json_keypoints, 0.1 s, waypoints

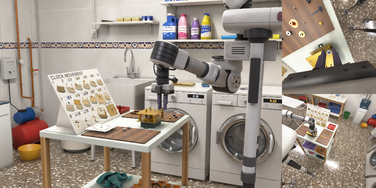R 557 -62 80, 0 1 -100, -96 29 0, 21. Base. Camera 53 1456 403, 37 -91 -16, -93 -38 0
{"arm": {"points": [556.7, -62.9, 200.1, 577.0, -67.6, 80.1, 537.6, -55.8, 80.1]}, "base": [0.0, 0.0, 0.000]}

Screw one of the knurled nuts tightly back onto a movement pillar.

{"arm": {"points": [557.2, -62.8, 200.4, 567.5, -62.8, 80.5, 547.4, -61.1, 80.4]}, "base": [0.0, -0.2, 0.000]}
